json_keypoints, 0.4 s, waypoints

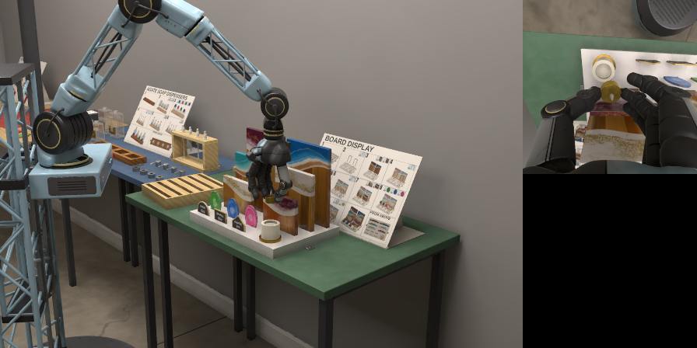R 685 -166 171, -2 4 -100, -57 82 4, 31, tips 0 -26 175, 30 37 178, 0 28 180, -30 37 178. Base. Camera 459 -2060 812, 10 95 -29, 99 -10 0
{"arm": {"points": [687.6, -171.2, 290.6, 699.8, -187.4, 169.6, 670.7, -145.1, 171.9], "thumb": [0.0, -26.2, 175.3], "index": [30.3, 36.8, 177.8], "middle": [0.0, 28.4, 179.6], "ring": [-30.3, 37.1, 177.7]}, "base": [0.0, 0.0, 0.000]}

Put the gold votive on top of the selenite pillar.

{"arm": {"points": [679.9, -191.1, 248.1, 688.4, -201.7, 127.5, 667.5, -171.5, 129.0], "thumb": [0.0, -17.2, 172.3], "index": [30.3, 37.1, 177.9], "middle": [0.0, 15.3, 176.0], "ring": [-30.3, 37.4, 177.8]}}
